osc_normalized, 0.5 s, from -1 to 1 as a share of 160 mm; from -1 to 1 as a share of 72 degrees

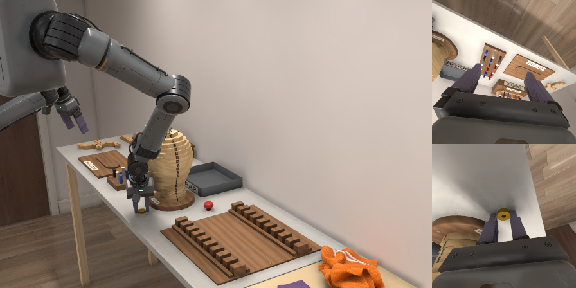R 370 -33 10, 20 30 -93, -83 56 0, 29. L 337 300 260, 34 0 -94, 0 100 0, 94. Base. Camera -686 -1546 818, 66 69 -30, 72 -70 -4

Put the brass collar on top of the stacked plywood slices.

[-0.014, -0.018, 0.056, 0.003, 0.004, -0.001, 1.00, 0.000, 0.000, 0.000, 0.000, 0.000, 0.000, -1.00, 0.000, 0.000, 0.000]
